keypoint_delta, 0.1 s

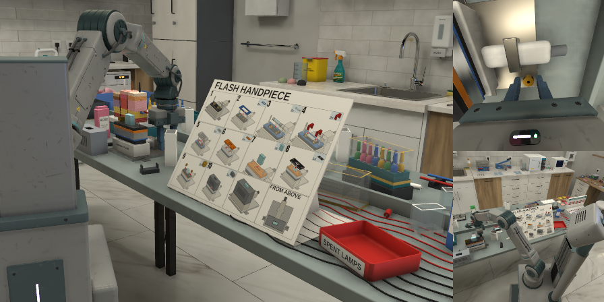R -183 358 1422, -1 100 -1, 76 1 65, 34. Base. Camera 384, 1 25 97, 100 -2 0

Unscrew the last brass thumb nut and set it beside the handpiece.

R500478500 B500500500
